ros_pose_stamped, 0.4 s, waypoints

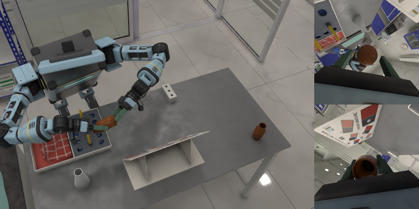R 561 -29 1100, 36 86 -35, -70 0 -71, 58. L 547 42 1112, 30 -90 -31, 70 -1 71, 82. Base. Camera 1380 -298 2361, -50 36 -79, 54 84 4
right_pose: {position: {x: 0.5611, y: -0.0288, z: 1.0998}, orientation: {x: -0.700, y: 0.431, z: 0.089, w: 0.562}}
right_gripper: {position: 0.0578}
left_pose: {position: {x: 0.5467, y: 0.0417, z: 1.1123}, orientation: {x: 0.700, y: 0.407, z: -0.117, w: 0.575}}
left_gripper: {position: 0.0817}
base: {forward: 0.0000, left: 0.0000, turn_left: 0.000}

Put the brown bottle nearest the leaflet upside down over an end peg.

right_pose: {position: {x: 0.5610, y: -0.0281, z: 1.1002}, orientation: {x: -0.700, y: 0.432, z: 0.090, w: 0.562}}
right_gripper: {position: 0.0478}
left_pose: {position: {x: 0.5538, y: 0.0153, z: 1.1059}, orientation: {x: 0.699, y: 0.406, z: -0.118, w: 0.577}}
base: {forward: 0.0000, left: 0.0001, turn_left: 0.000}
